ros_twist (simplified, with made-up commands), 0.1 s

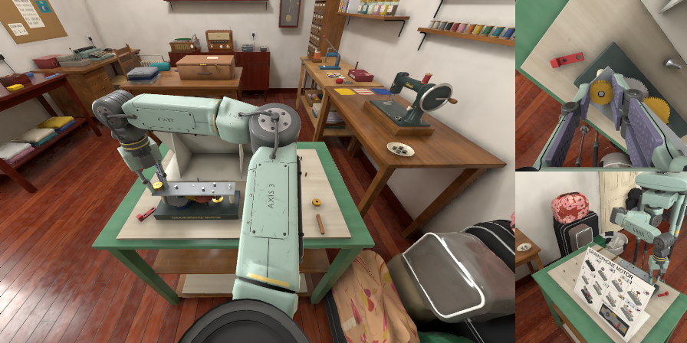R 695 235 892, 0 1 -100, 58 -81 0, 26. Camera 238 -14 1315, 73 -12 -67, -16 -99 0

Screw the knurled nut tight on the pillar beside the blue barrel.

twist: {linear: {x: 0.000, y: 0.000, z: 0.000}, angular: {x: 0.02, y: 0.03, z: -1.90}}
gripper: {position: 0.000}
